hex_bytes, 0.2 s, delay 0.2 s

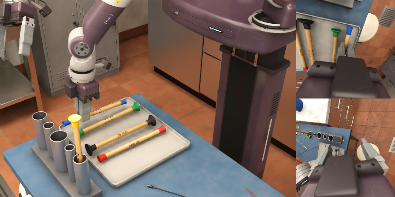R -359 459 900, -8 78 -62, -84 29 47, 94. L -188 648 874, -9 100 -2, -63 -4 77, 10. Base. Camera 1554, 0 56 83, 100 1 0

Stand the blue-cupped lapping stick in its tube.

7FA7FE8017FC8077F80008CC73960875E999831FF1800800800
